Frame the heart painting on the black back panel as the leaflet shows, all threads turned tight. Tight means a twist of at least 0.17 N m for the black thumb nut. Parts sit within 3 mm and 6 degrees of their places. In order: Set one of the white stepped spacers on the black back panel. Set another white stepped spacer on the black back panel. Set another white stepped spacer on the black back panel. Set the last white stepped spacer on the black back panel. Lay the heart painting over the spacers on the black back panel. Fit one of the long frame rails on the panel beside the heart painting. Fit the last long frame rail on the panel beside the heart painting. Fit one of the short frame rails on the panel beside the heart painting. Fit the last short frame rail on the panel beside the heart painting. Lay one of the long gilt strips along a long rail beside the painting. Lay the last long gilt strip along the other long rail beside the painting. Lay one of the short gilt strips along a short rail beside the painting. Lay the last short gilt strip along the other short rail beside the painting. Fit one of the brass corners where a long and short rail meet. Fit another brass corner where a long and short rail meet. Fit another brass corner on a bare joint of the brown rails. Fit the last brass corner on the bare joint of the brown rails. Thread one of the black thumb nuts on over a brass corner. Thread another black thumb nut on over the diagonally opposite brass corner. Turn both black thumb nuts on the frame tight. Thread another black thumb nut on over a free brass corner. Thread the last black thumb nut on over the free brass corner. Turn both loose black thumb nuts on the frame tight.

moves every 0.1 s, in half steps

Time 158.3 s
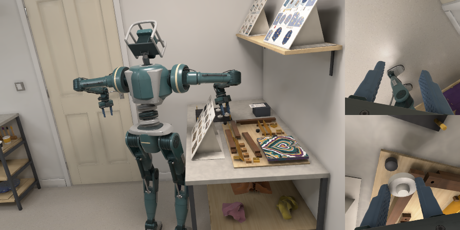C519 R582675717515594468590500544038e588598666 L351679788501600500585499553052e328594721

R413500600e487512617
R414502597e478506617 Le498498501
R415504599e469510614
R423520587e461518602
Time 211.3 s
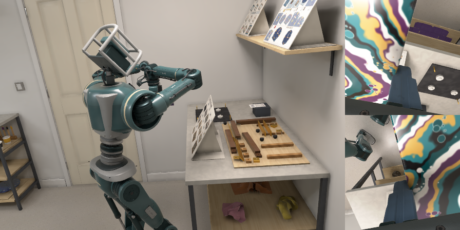C519 R468620626500600500503500600000e520574574 L470620690535594499503500600000e376580687

B504502500
hold
B501501500
hold
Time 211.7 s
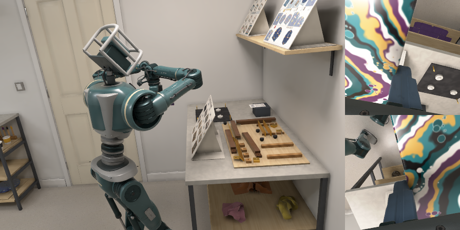C519 R468620627500600500503500600000e520574575 L471620691535594499504500600000e377580689

B502502500
B503502500
B505503500
B506504500
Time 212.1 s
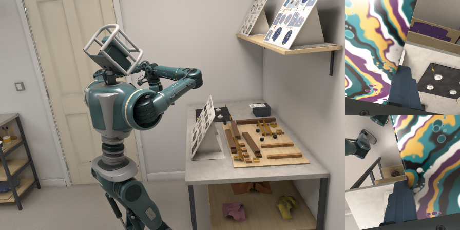C519 R469620629500600500503500600000e521574576 L471620693535594499504499600000e377580690

B507505500
B507505500
B508506501
B509506501
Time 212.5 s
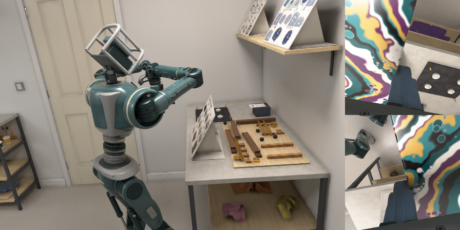C519 R470620633500600500503500600000e522574580 L472620697535594499503499600000e378580694

B509506500
B508505500
B508505500
B508505500
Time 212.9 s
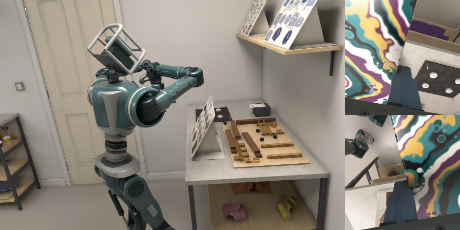C519 R471620637500600500503500600000e523574584 L473620701535594499503499600000e379580698

B507505500
B506504501
B505503501
B503502500
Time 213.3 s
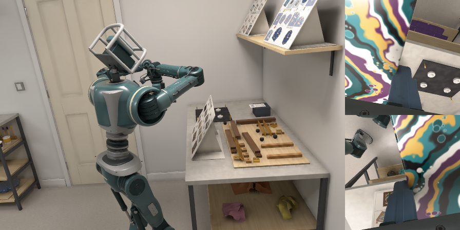C519 R472620640500600500503500600000e524574587 L474620704535594499503500600000e380580701

B502502500
hold
hold
B502501500
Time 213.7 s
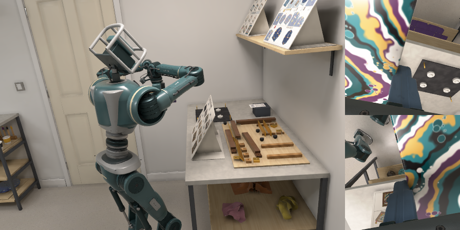C519 R472620641500600500503500600000e524574588 L474620704535594499503500600000e380580701

B504502500
B505503500
B506504500
B507505500
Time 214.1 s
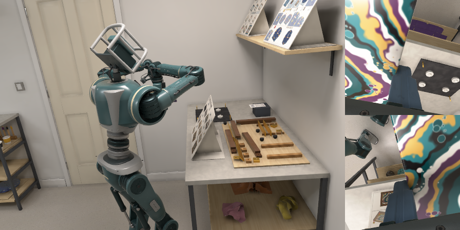C519 R473620643500600500503500600000e525574590 L475620707535594499503499600000e381580703

B508506500
B508506500
B508506500
B508506500
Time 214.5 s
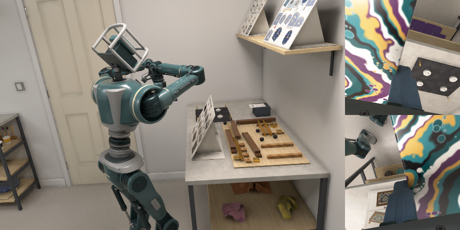C519 R474620647500600500503500600000e526574594 L476620711535594499503500600000e382580708

B509506501
B509505501
B508505500
B506504500
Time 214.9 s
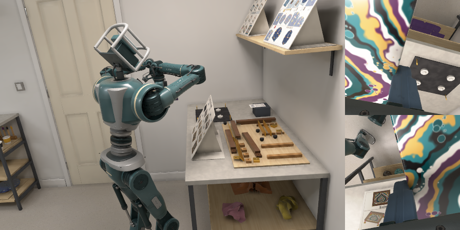C519 R475620651500600500503500600000e527574598 L477620715535594499503500600000e383580712

B505504500
B505503500
B504502500
hold
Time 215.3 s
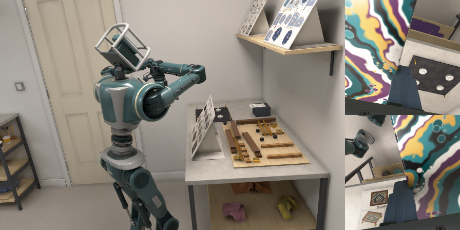C519 R476620653500600500503500600000e528574601 L478620717535594499503500600000e383580714

B501501500
hold
B502502500
B503503500
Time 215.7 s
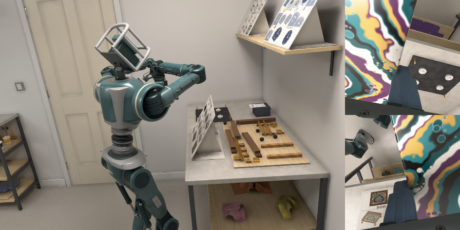C519 R475620654500600500503500600000e528574601 L478620718535594499503499600000e383580715

B505503500
B506504500
B507505501
B508505501
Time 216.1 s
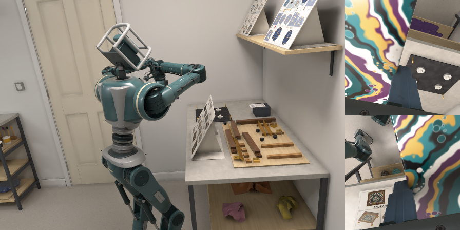C519 R476620657500600500503500600000e528574604 L478620721535594499503499600000e384580717

B509505500
B509506500
B508506500
B508506500
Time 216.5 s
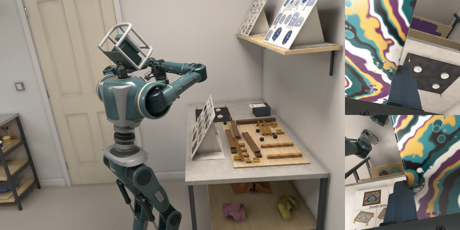C519 R478620661500600500503500600000e530574609 L480620725535594499503500600000e385580722

B508506500
B508505501
B507504501
B506504500
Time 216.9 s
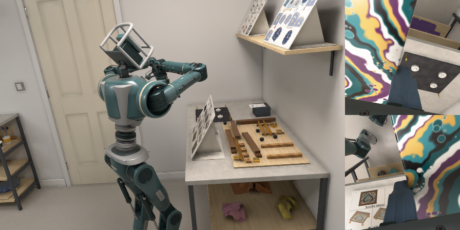C519 R479620665500600500503500600000e531574613 L481620729535594499503500600000e386580725

B504503500
B503502500
hold
B501501500
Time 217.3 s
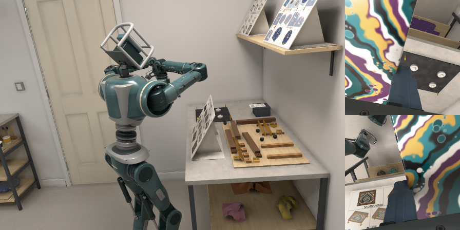C519 R479620666500600500503500600000e531574614 L481620730535594499503500600000e387580727

hold
B502502500
B504503500
B506503500
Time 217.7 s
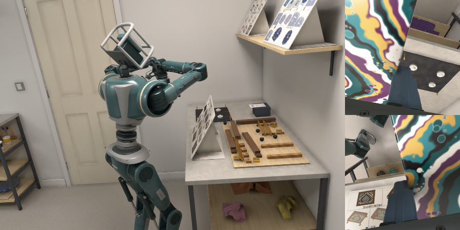C519 R479620668500600500503500600000e531574615 L481620731535594500503499600000e387580728

B506504500
B507505500
B508505500
B509505501
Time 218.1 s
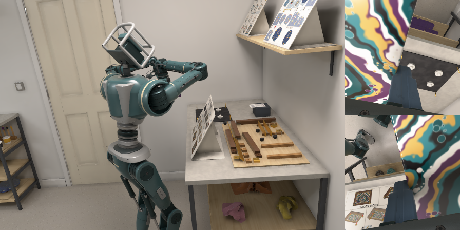C519 R480620671500600500503500600000e533574619 L482620735535594499503500600000e388580731

B509506501
B508506500
B508506500
B508505500
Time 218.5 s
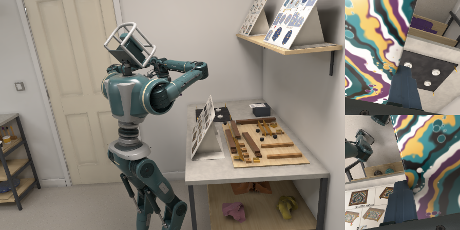C519 R481620676500600500502500600000e534574623 L483620739535594500503500600000e389580735

B508505500
B506505500
B505504501
B504503501
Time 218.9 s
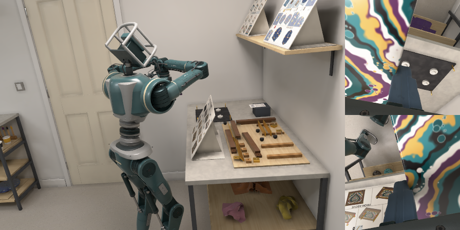C519 R482620679500600500502500600000e535574626 L484620743535594500502500600000e390580739

B503502500
hold
B501500500
B502501500
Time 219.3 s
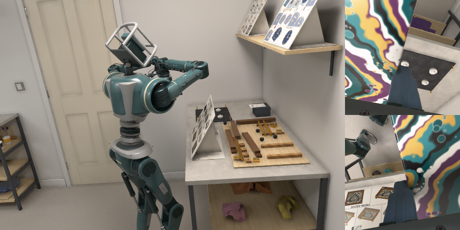C519 R482620679500600500502500600000e535574627 L484620743535594500502500600000e390580740

B503502500
B504503500
B505503500
B506504500
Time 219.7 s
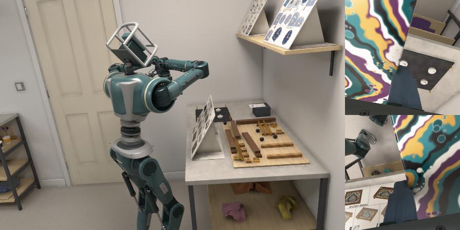C519 R483620682500600500502500600000e535574629 L485620745535594500502500600000e391580742

B507505500
B508506501
B508506501
B509505500
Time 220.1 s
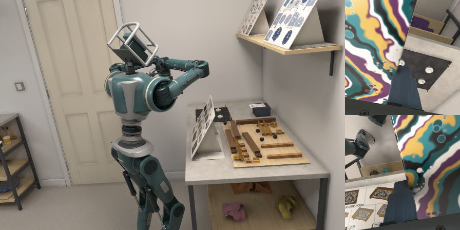C519 R484620686500600500502500600000e536574633 L486620749535594500502500600000e391580745

B509505500
B508506500
B508506500
B507505500
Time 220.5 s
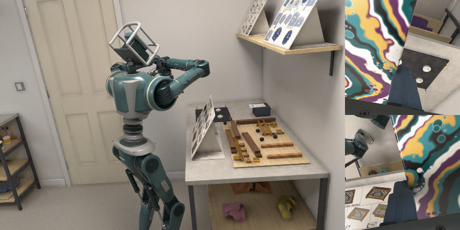C519 R485620690500600500502500600000e538574637 L487620753535594500502500600000e393580749

B507504501
B505504501
B504503500
B503502500
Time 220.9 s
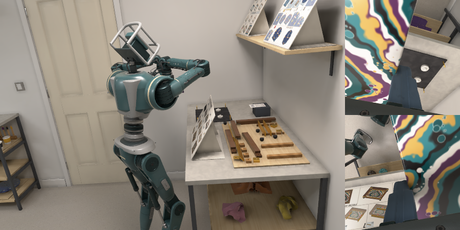C519 R486620692500600500502500600000e538574640 L487620756535594500502500600000e393580752

hold
hold
B501501500
B503502500
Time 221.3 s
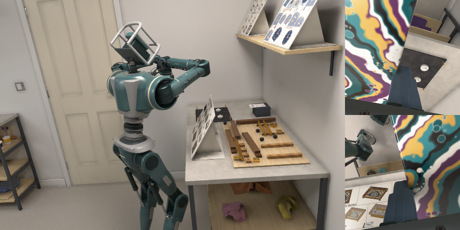C519 R486620693500600500502500600000e539574641 L487620756535594500502499600000e393580753

B504503500
B505504500
B507504500
B508505500
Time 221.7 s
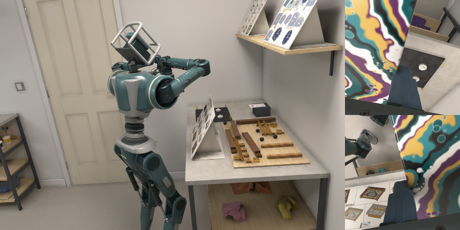C519 R487620696500600500502500600000e539574643 L488620759535594500502499600000e394580755

B508505500
B508506500
B508506500
B509506501
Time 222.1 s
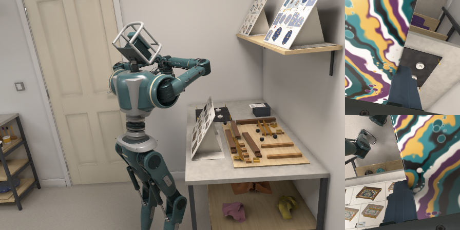C519 R488620700500600500502500600000e540574647 L489620764535594500502500600000e395580759

B509505501
B508505500
B507505500
B506505500
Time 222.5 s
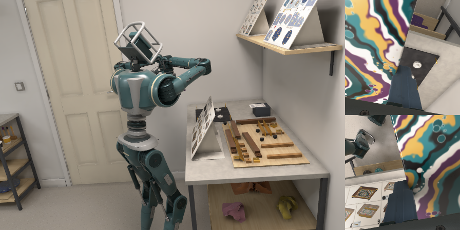C519 R489620704500600500502500600000e542574652 L490620767535594500502500600000e396580763

B505504500
B504503500
hold
B501500500
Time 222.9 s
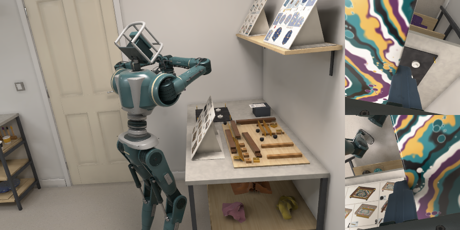C519 R489620706500600500502500600000e542574654 L491620769535594500502500600000e397580765

B501500500
B502501500
B503502500
B504503500
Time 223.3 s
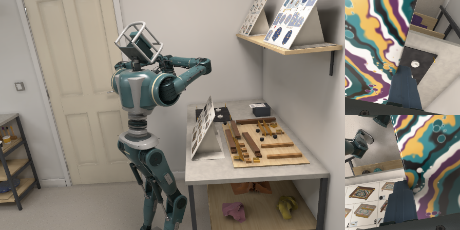C519 R490620706500600500502500600000e542574654 L491620770535594500502500600000e397580766

B506504500
B507505501
B507505501
B508505500
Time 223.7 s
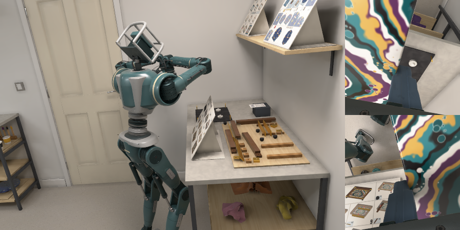C519 R490620710500600500502500600000e543574658 L492620774535594500502500600000e397580769

B509506500
B509506500
B508506500
B508506500
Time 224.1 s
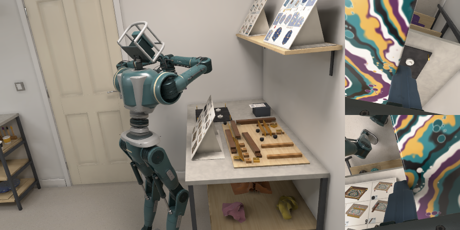C519 R492620714500600500502500600000e544574662 L493620778535594500502500600000e399580773

B508505501
B507504501
B506504500
B505504500
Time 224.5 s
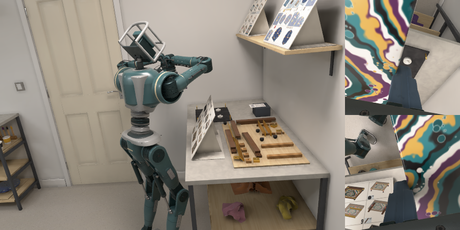C519 R492620718500600500502500600000e545574666 L494620781535594500502500600000e400580777

B504503500
hold
B501501500
hold
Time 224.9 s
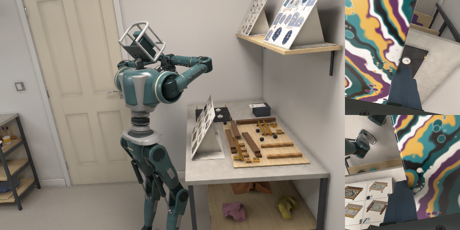C519 R493620719500600500502500600000e546574667 L494620782535594500502499600000e400580778

B502501500
B503501500
B504502500
B504503500
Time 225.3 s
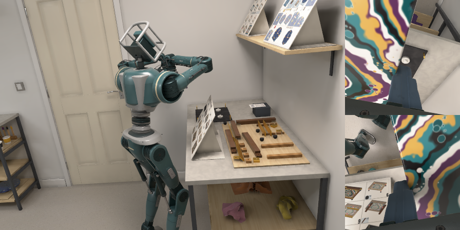C519 R493620720500600500502500600000e546574668 L495620784535594500502500600000e400580779

B506504500
B507505500
B508506500
B508506501
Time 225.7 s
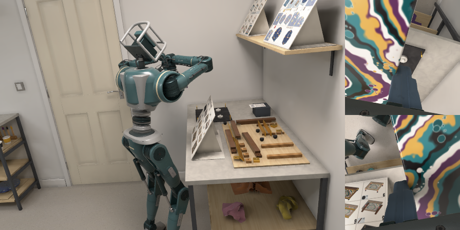C519 R494620724500600500502500600000e547574671 L495620787535594500502500600000e401580783

B509506501
B510507500
B512508500
B512508500
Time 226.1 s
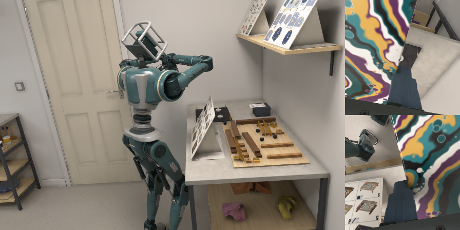C519 R495620729500600500501500600000e548574677 L497620793535594500501499600000e402580788

B513508501
B513509501
B514509501
B514509500
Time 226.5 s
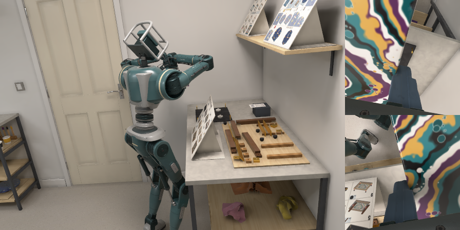C519 R497620736500600500501500600000e550574683 L498620799535594500501500600000e404580794

B514510500
B514510500
B514510501
B515510501
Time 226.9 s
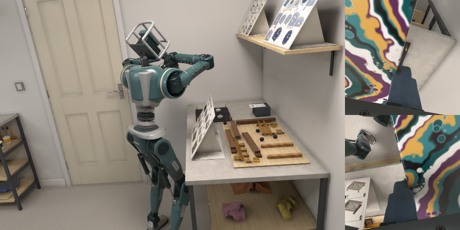C519 R499620743500600500501500600000e552574690 L500620806535594500501500600000e405580801

B515510501
B515510500
B514510500
B514510500
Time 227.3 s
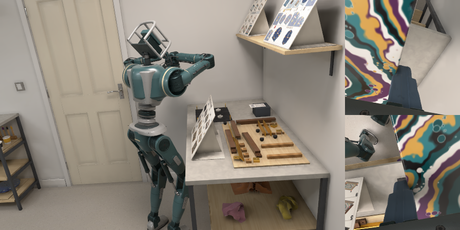C519 R501620750500600500501500600000e554574698 L502620814535594500501500600000e407580808

B514509501
B514509501
B513509500
B512509500
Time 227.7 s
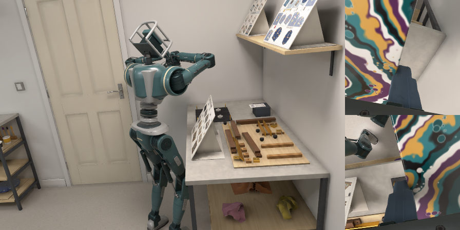C519 R502620757500600500501500600000e556574705 L503620821535594500501500600000e409580815

B512508500
B511507501
B510507501
B509506500
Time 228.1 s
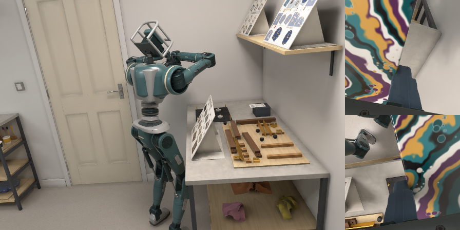C519 R504620762500600500501500600000e557574711 L504620826535594500501500600000e410580820

B509506500
B508505500
B507505500
B505504500
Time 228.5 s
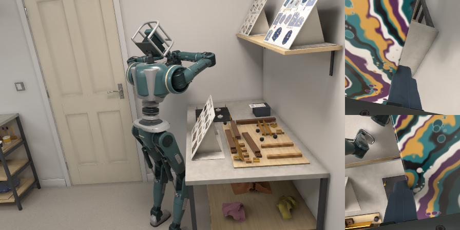C519 R505620766500600500501500600000e558574714 L506620830535594500501500600000e411580824

B504503501
B503502501
B503501500
hold
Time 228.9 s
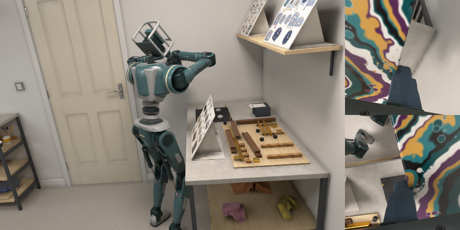C519 R505620768500600500501500600000e559574716 L506620831535594500501500600000e412580826

hold
hold
hold
hold
hold
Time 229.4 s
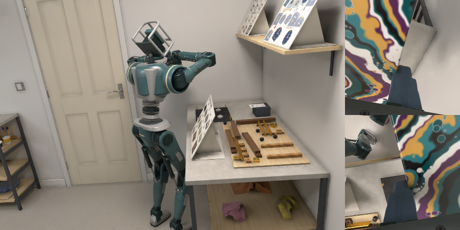C519 R505620767500600500501500600000e559574716 L506620831535594500501500600000e412580826

R511508494 L512508495
R523520489 L526518488
R537530485500502500500 L541530483500502500500
R547536483 L551538478
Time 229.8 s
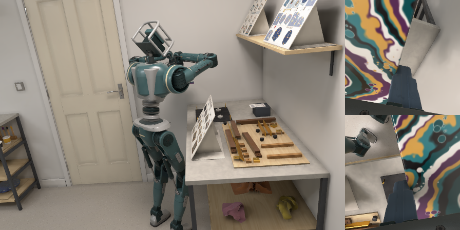C519 R509624765500600500501500600000e562576713 L511623829535594500501500600000e416581827

R554542478501502498500 L559544472500502497500
R559546475500502497500 L565546469500504497500
R562548475500504497500 L567548469
R563548473 L569548470498502499500
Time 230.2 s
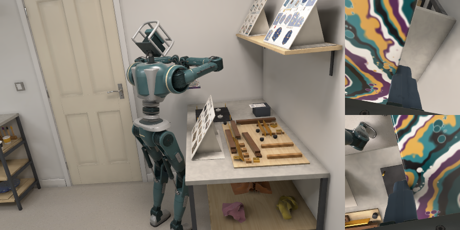C519 R521634760501600499503501600000e570581704 L524633824536593500503499600000e428583828

R563550473 L569550470498502499500
R562550472501502498500 L569548470500504497500e569510494
R561548473500504500500 L568548471
R561548473498504499500 L566548470
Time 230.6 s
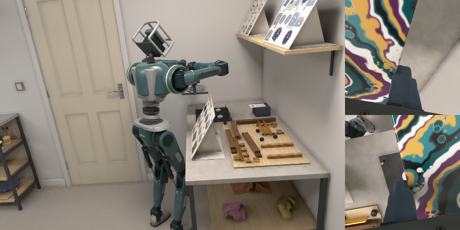C519 R535645754501600499505500600000e576588693 L538644817537593498505500600000e443586827

R558548476 L565550472500502500500
R557550478500502497500 L563550473500504497500
R554550478 L559550475
R551550478501502498500 L556550475
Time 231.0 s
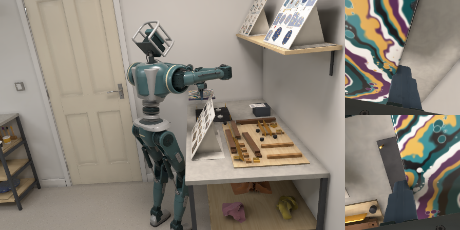C519 R546655749503600499506501600000e579593683 L551654812538593498506500600000e456591823

R548550481 L552552477500502500500
R544552483501502498500 L550552480
R539552486 L544554483500502497500
R536554486 L540554485
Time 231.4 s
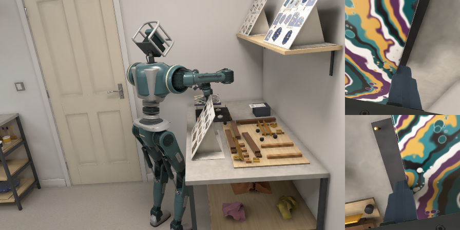C519 R556667745503600499507501600000e580598676 L562665808538592497507500600000e467598818

R530554489500502500500 L532554488
R526554491 L528554490
R521552494e497518500 L522554493
R518550497e497514503 L518552495
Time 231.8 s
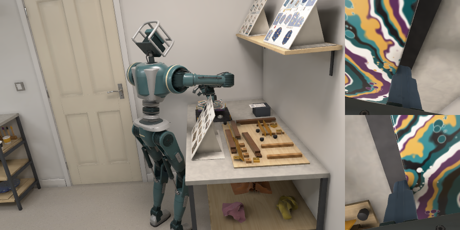C519 R562678742503600499508501600000e580603674 L568677806538592497508500600000e474605812

R513542498 L514542496
R510530498 L510532495
R504514498 L505516497
hold
